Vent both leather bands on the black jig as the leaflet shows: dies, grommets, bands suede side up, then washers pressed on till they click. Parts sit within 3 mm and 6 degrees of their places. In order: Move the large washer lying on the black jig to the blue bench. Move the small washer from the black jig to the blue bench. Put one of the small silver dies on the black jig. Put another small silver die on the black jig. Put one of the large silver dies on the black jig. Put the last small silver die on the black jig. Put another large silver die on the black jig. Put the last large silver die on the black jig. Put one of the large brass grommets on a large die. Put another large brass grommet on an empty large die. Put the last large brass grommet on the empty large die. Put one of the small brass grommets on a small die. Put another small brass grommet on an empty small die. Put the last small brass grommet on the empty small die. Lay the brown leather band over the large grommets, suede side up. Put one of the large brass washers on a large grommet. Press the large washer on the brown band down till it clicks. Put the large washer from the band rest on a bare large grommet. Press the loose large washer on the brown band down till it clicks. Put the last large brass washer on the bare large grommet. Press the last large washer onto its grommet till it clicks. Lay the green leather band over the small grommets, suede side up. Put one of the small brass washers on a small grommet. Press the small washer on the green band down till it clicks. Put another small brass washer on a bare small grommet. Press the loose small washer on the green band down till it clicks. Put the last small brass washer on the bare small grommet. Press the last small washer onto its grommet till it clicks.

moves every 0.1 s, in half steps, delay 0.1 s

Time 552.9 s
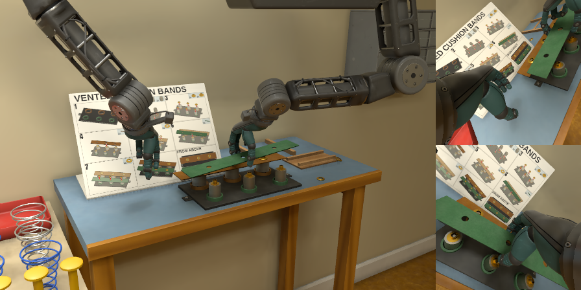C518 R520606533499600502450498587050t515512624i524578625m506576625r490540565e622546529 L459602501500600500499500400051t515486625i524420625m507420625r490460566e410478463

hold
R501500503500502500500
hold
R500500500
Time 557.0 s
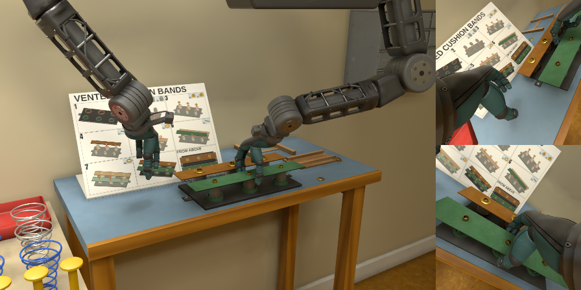C518 R524616526494600496452500588068t514505624i524588625m506588625r490540566e626545527 L459602501500600500499500400051t515486625i524420625m507420625r490460566e410478463

hold
R500496500
R500482500
R500468500
R500466500
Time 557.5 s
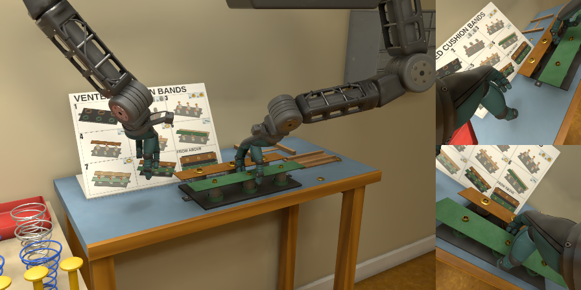C518 R524614526493600496452500588070t515504624i524589625m506589625r490540566e627545527 L459602501500600500499500400051t515486625i524420625m507420625r490460566e410478463

R500472500
R500484500
hold
hold
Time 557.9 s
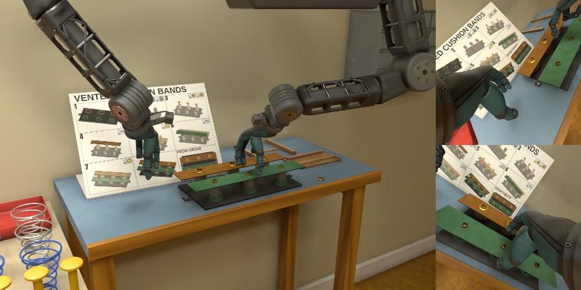C518 R524609526494600496452500588070t515504624i524589625m506589625r490540566e628544526 L459602501500600500499500400051t515486625i524420625m507420625r490460566e410478463

hold
Rt500499500i499502500m500498500
Rt500495501i497507501m499484495
Rt500490500i494512500m498466479
Rt501487499i494512499m500460458
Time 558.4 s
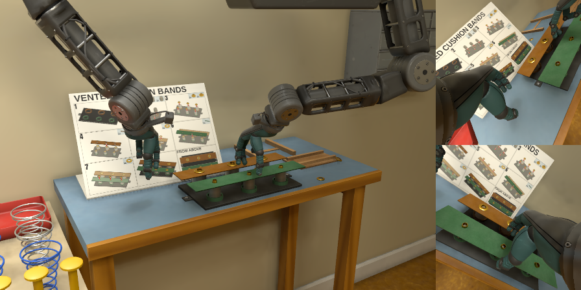C518 R524609526494600496452500588071t514500625i522595626m506577622r490540566e628544526 L459602501500600500499500400051t515486625i524420625m507420625r490460566e410478463

Rt501489498i495508498m501475460
Rm501490477
Rm500498493
Rm500499495
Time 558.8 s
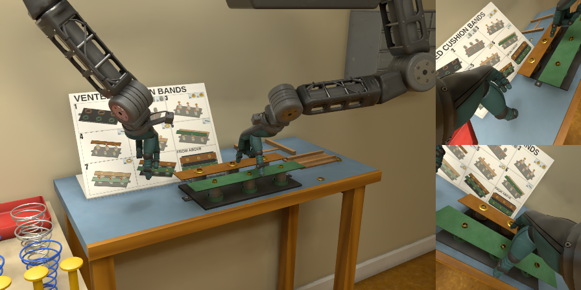C518 R524609526494600496452500588071t515488623i516605624m506544579r490540566e628544526 L459602501500600500499500400051t515486625i524420625m507420625r490460566e410478463

Rt500502501i500498501
R500494511t500512501i500488501
R498484530501498498500
R497484549t500513501i500488496
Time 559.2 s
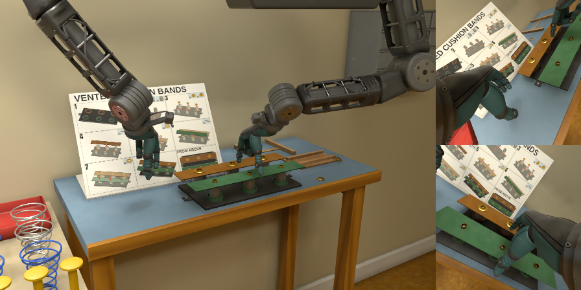C518 R524607528494600496452500588057t515496625i516594625m506543574r490540566e628544527 L459602501500600500499500400051t515486625i524420625m507420625r490460566e410478463

R495488564503496499500i500488487e502502538
R494494567503496499500t500504497i501487483e501502542
R493498569503496499500t500506492i501489487e499500541
R494500567501496498500t500511485i501490495
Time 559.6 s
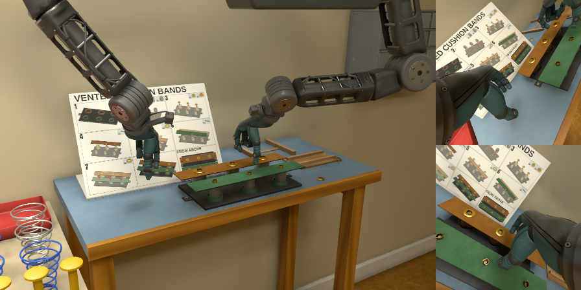C518 R522606542495600498449499586039t516506622i516577608m506543574r490540566e628545535 L459602501500600500499500400051t515486625i524420625m507420625r490460566e410478463

R496500568503496499500t500510484i500497499
R495498570503496499500t500510489i500496500
R496500568t500506498i500499500
R495500570501496498500t500500501i501495499m500500498r500500498
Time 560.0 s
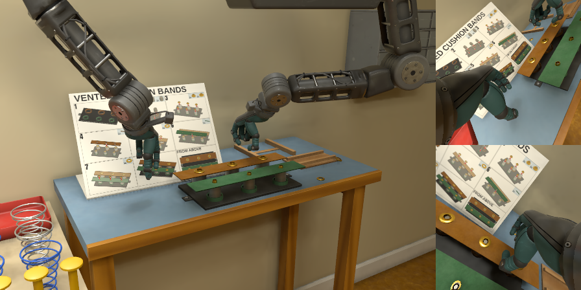C518 R521605554496600499447499585024t516518607i517572608m506543574r490540566e628544541 L459602501500600500499500400051t515486625i524420625m507420625r490460566e410478463

R495500570503496499500t501503499i500499500m501500500r500499500e494496541
R493500569503496499500t501504498e494494543
R493500569503496499500t500502498i500499500m500501500r501500500e493494539
R496504568i500501500m499500500r500501500e492494536
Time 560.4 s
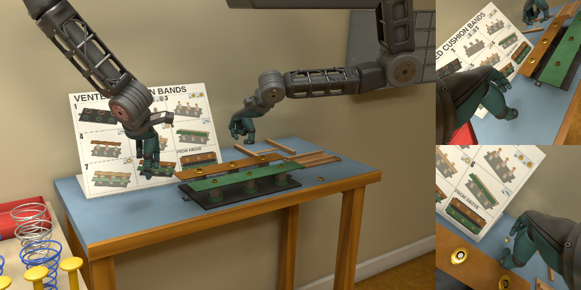C518 R520605569496600500445498583019t517522606i517570608m507543574r490540566e627544549 L459602501500600500499500400051t515486625i524420625m507420625r490460566e410478463

R496512566503496499500t500501500
R495522564503496499500i500501500
R494534557503496499500
R495548544501496498500
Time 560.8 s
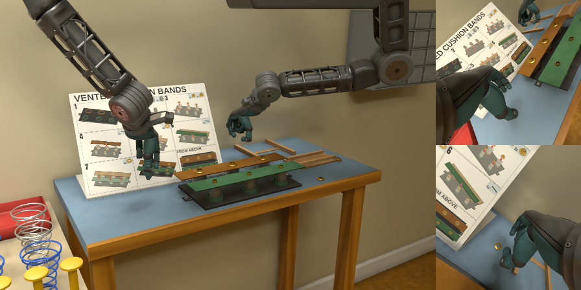C518 R519609583497600501443497582019t517523606i517571607m506543574r490541566e625542556 L459602502500600500499500400051t515486625i524420625m507420625r490460566e410478463

R497556531503496499500
R498554519
R500548509502498501500
R500532504
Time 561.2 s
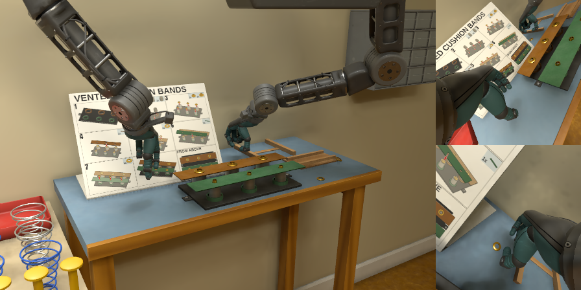C518 R518620588498600503441497580018t517523606i517571607m506543574r490541566e621543557 L459602501500600500499500400051t515486625i524420625m507420625r490460566e410478463

R500516500500498500500
R500504500
hold
hold
hold
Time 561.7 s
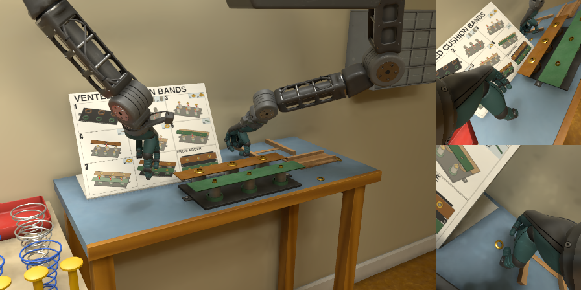C518 R518623589498600503440496580018t517523606i517571607m506543574r490541566e620543557 L459602501500600500499500400051t515486625i524420625m507420625r490460566e410478463

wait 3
R495512498e490502502
R492524494e482504501
R490530493
R492526494
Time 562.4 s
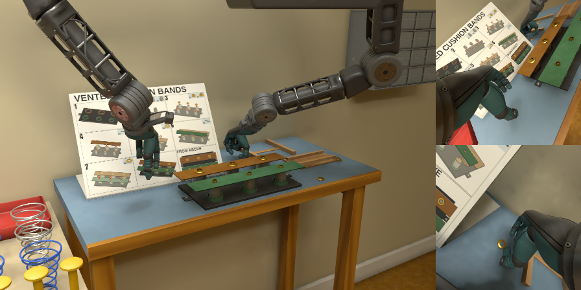C518 R517626588498600503440496580018t517523606i517571607m506543574r490541566e618544557 L459602502500600500499500400051t515486625i524420625m507420625r490460566e410478463

R495522498
R498516499
R500510500
R500504500
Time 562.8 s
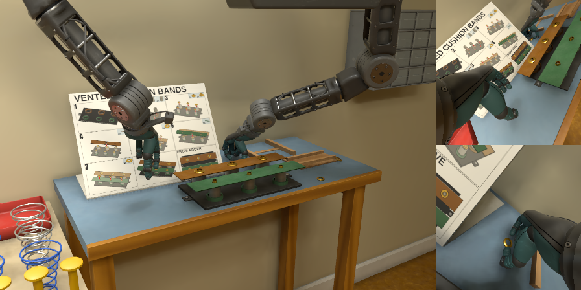C518 R516630587498600503440496580018t516524606i517571607m506543574r490541566e615545556 L459602501500600500499500400051t515486625i524420625m507420625r490460566e410478463

Rt501505500i500495500
hold
Ri501495500
Ri501495500
Ri500495500
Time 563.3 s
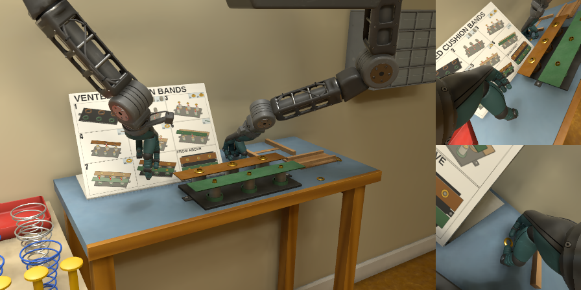C518 R516630587498600503440497580012t517528606i517566608m506543574r490541566e615545556 L459602501500600500499500400051t515486625i524420625m507420625r490460566e410478463

Rt500502501i500495500
Ri499500500
Rt501500500i500499499m500500499r500500499
Rm500500498r500500498
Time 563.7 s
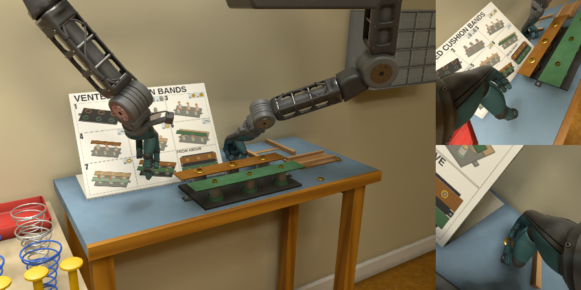C518 R516630587497600503440496580009t517529606i518563608m506543574r490541566e615545556 L459602501500600500499500400051t515486625i524420625m507420625r490460566e410478463

Rt500501500i500497499r500500498
Rm500500498r500500498
hold
R502500501
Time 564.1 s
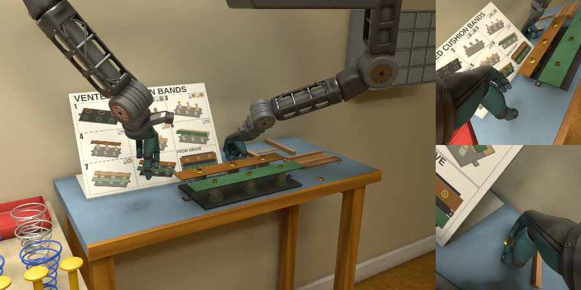C518 R516630587498600503440496580009t517529606i518563608m506543571r490541563e615545556 L459602501500600500499500400051t515486625i524420625m507420625r490460566e410478463

R502486501
R500466500
R500440500
R500422500e527490514
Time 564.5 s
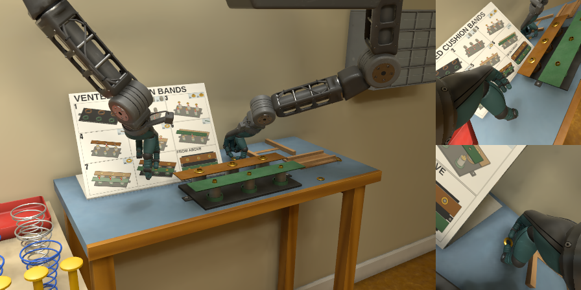C518 R516626587498600503440496580009t517529607i518563608m506543571r490541563e616544556 L459602501500600500499500400051t515486625i524420625m507420625r490460566e410478463

R501406498e529488519
R498396495e523488517
R496398480e516494507
R493406462e507498499
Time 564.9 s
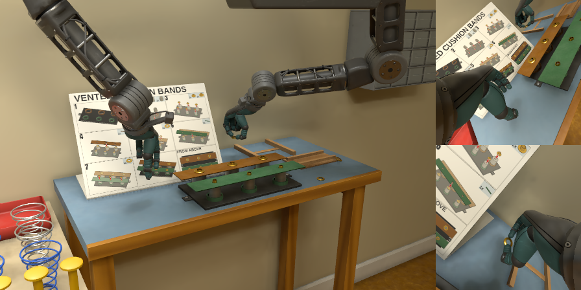C518 R516605587497600503440496580009t517529607i518563608m506543571r490541563e622542559 L459602502500600500499500400051t515486625i524420625m507420625r490460566e410478463

R488428435e497508483
R482452413e486514467
R479478396e479518455
R480492394e477518450
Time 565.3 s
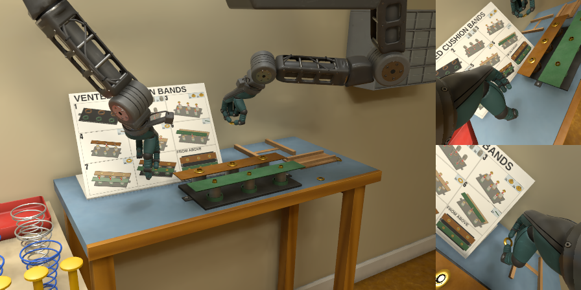C518 R514592572498600503440496580009t517529607i518563608m506543571r490541563e622543556 L459602501500600500499500400051t515486625i524420625m507420625r490460566e410479463

R480498394e473516448
R480500394e471514447
R478500393e472512446
R480502392e470512445
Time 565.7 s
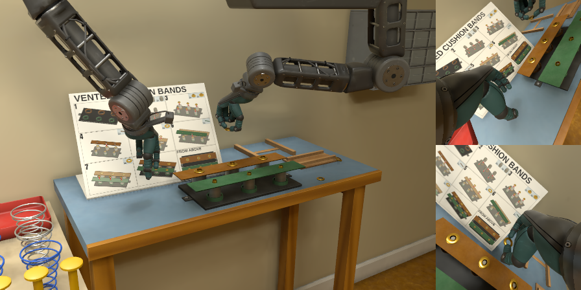C518 R510592550498600503440497580009t517529607i518563608m506543571r490541563e617546546 L459602501500600500499500400051t515486625i524420625m507420625r490460566e410478463

R480502392e470508445
R480506394e468506444
R479522401e468502448
R484544409e472502455
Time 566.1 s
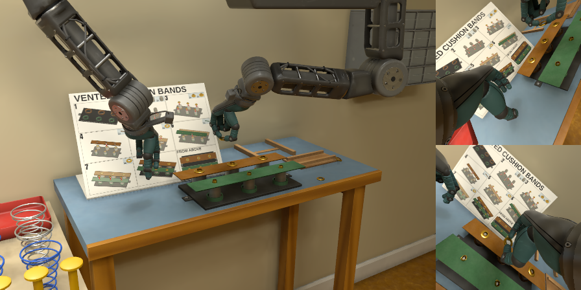C518 R505593528498600503440497580009t517529607i518563608m506543571r490541563e611548534 L459602501500600500499500400051t515486625i524420625m507420625r490460566e410478463

R488568433e477500468
R492584459e480500480
R497574483e486500492
R501552494e494500499
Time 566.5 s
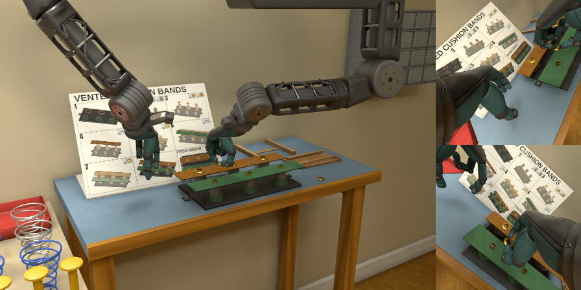C518 R503607516499600503440497580009t517529607i518563608m506543571r490541563e606548526 L459602501500600500499500400051t515486625i524420625m507420625r490460566e410478463

R500526500
R500510500
R500502500
hold
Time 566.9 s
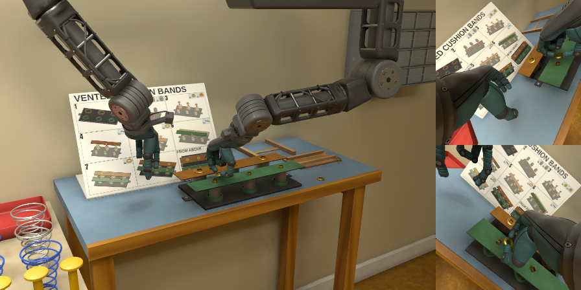C518 R503612515498600503440497580009t517529607i518563608m506543571r490541563e604548526 L459602501500600500499500400051t515486625i524420625m507420625r490460566e410478463

hold
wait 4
R492504494
R485508489
R482508485
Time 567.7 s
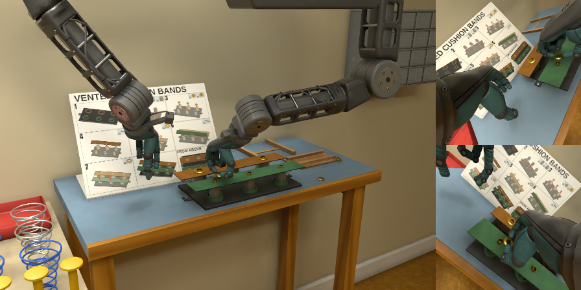C518 R502613515498600503440497580009t517529607i518563608m506543571r490541563e604548526 L459602502500600500499500400051t515486625i524420625m507420625r490460566e410478463

R485506489
R492508494
R496510498
R500510500
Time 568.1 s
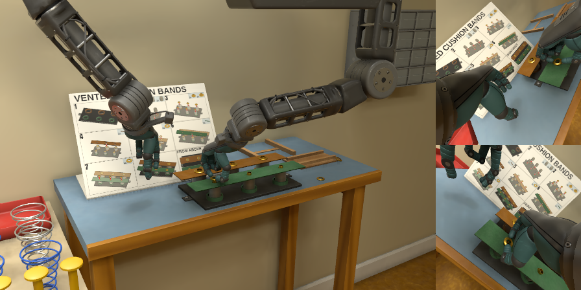C518 R500614513499600503440497580009t517529607i518563608m506543571r490541563e601548524 L459602501500600500499500400051t515486625i524420625m507420625r490460566e410478463

R500510500
hold
hold
hold
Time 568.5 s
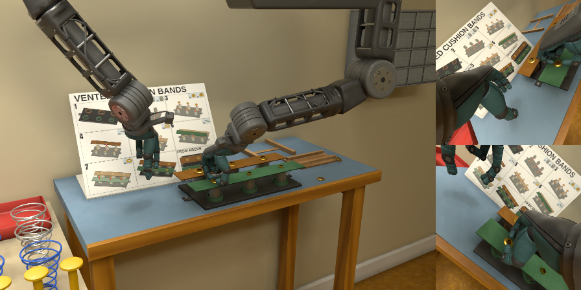C518 R500616513498600502440497580009t517529607i518563608m506543571r490541563e600548524 L459602501500600500499500400051t515486625i524420625m507420625r490460566e410478463

R500500500i500499500
Rt500500499i500499500
Rt500498500i500502500
Rt500495501i500504500
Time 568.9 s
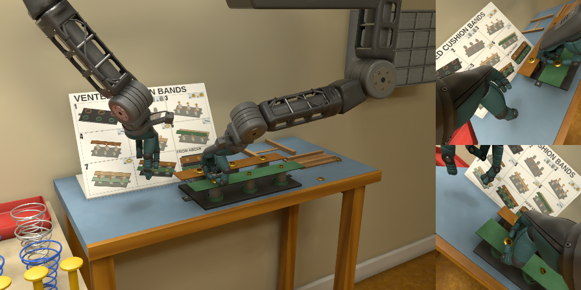C518 R500616513498600502440497580009t517529606i518563608m506543571r490541563e600548524 L459602501500600500499500400051t515486625i524420625m507420625r490460566e410478463

Rt500497501i500505500m500500501
Rt500499500m500500502r500500502
Rm500500502
Rm500500502r500500502
R500496500
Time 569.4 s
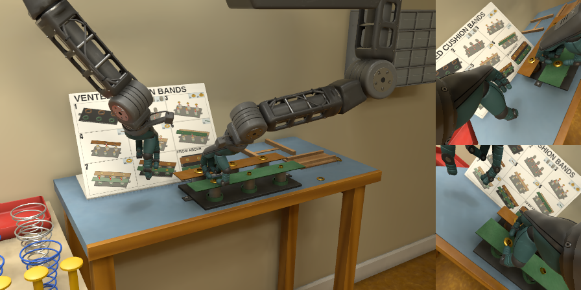C518 R500616513498600502440497580015t517526607i518568608m506543572r490541564e600548524 L459602501500600500499500400051t515486625i524420625m507420625r490460566e410478463

R502490501r500500501
R502488501t500505499i500494499m500501501
hold
Rt500504500i500495500
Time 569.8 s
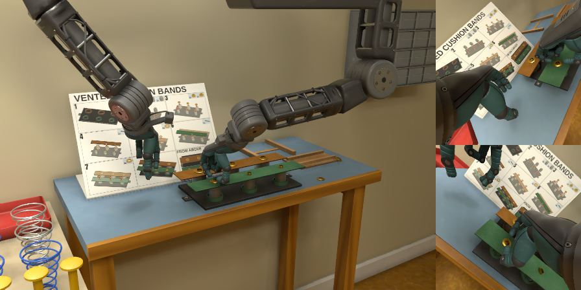C518 R500614513498600502440497580013t517527607i518567608m506543574r490541566e601548524 L459602501500600500499500400051t515486625i524420625m507420625r490460566e410478463

Ri500497500
Rt500501500
Rt500502500
Rt500500499i500497499
Rt501503498i501495498m500500498r500500498
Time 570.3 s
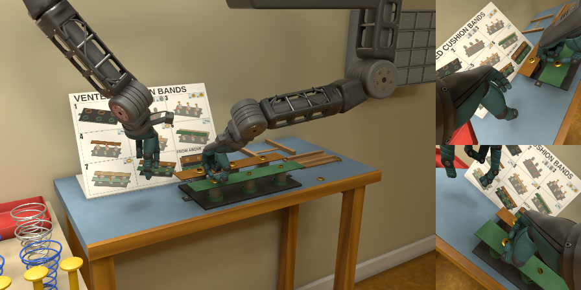C518 R500614513498600502440497580006t517532606i518562608m506544574r490541566e601548524 L459602501500600500499500400051t515486625i524420625m507420625r490460566e410478463

R500504500t500500499i500499499m501500500r500499500
R499510502t500501501i500501501m500500501r500500501
R502514501
R502514501502500501500t500500501
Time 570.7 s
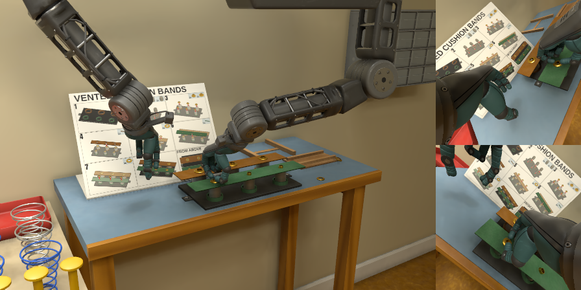C518 R500615513498600502440497580004t518533606i518560608m506543574r490540566e601548524 L459602501500600500499500400051t515486625i524420625m507420625r490460566e410478463

R503516497
R505520498500500500500
R505520498i499500501
Rt501499502
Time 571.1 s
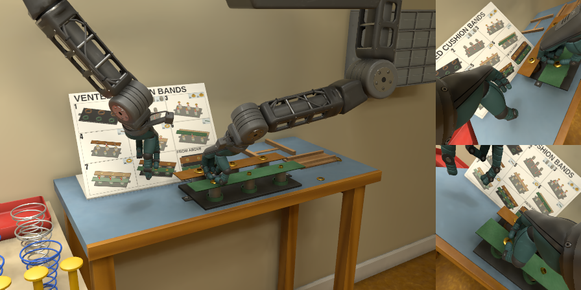C518 R500616513497600503440496580003t517534605i518561607m506544575r490541566e600548524 L459602502500600500499500400051t515486625i524420625m507420625r490460566e410478463

hold
Ri500500501
Rt501502501i500498500m500500499r500500499
R507514499t501501501
R507506499t501499502i500500501
R505494498t500493501i499507501
R504478500t500490503i499509501m500500501r500500501
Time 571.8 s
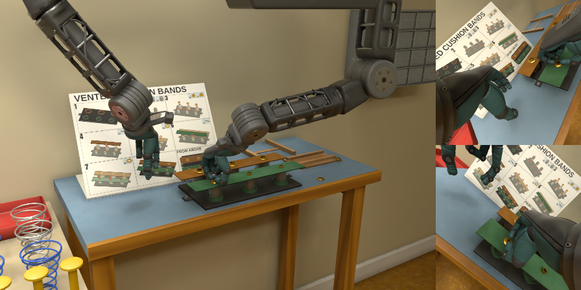C518 R500616513497600503440496580004t517534605i518562607m506544574r490541565e601548524 L459602502500600500499500400051t515486625i524420625m507420625r490460566e410479463

R515460507t500490503i499508500e521500512
R538448517t500495500e546500521
R566456530t500498499e571498528
R586474539e588492533
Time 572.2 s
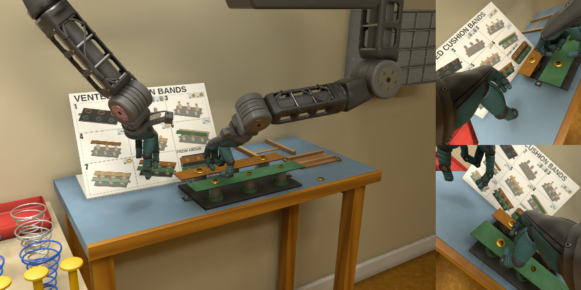C518 R504609514497600503440496580018t517524607i517571607m506544575r490541566e606548526 L459602501500600500499500400051t515486625i524420625m507420625r490460566e410478463

R596490545e596486539
R599496547e597478542
R599500547e595472543
R598500546e591464541
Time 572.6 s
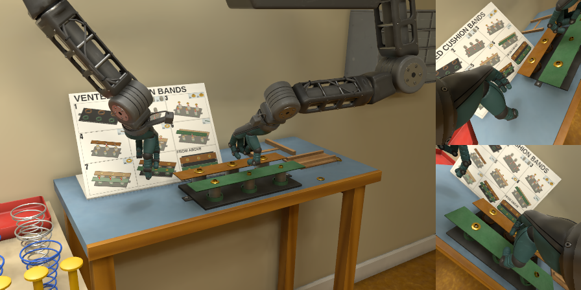C518 R523605523497600503440496580019t517523606i517571607m506544575r490541566e625546534 L459602502500600500499500400051t515486625i524420625m507420625r490460566e410478463

R598502546e589458540
R599500547498502499500e588450539
R599500547e586444539
R597500548e579436538
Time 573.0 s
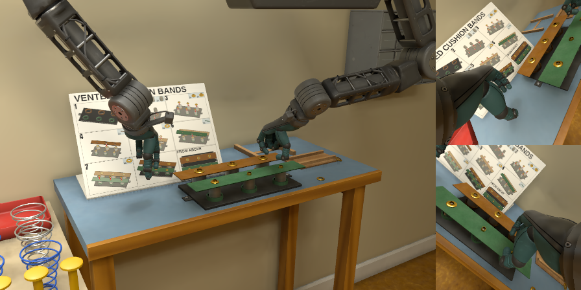C518 R543605533497600503440496580019t517523606i517571607m506544575r490541566e644537543 L459602501500600500499500400051t515486625i524420625m507420625r490460566e410478463

R598502546e574432536
R598502546e570426534
R598508546e563426531
R594520545e551430527
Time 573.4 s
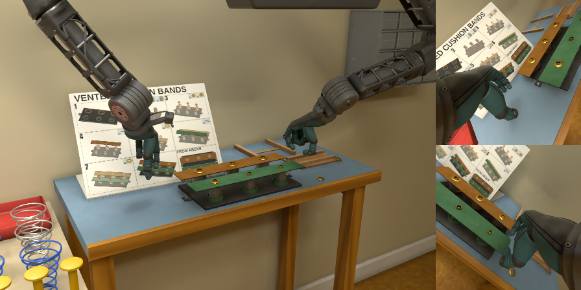C518 R563605543497600503440496580019t517523606i517571607m506544575r490541566e660523550 L459602501500600500499500400051t515486625i524420625m507420625r490460566e410478463

R581542539
R563566531
R540574518
R519562506
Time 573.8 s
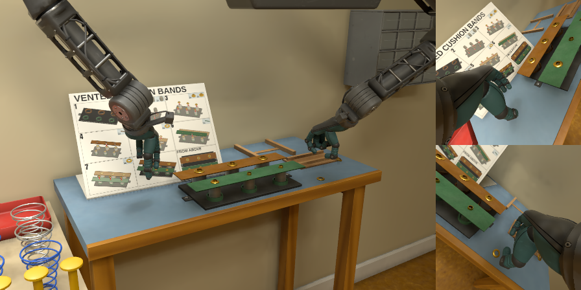C518 R580614552497600503440496580019t517523606i517571607m506544575r490541566e667513554 L459602502500600500499500400051t515486625i524420625m507420625r490460566e410478463

R506538501
R502518501
R499506502
hold
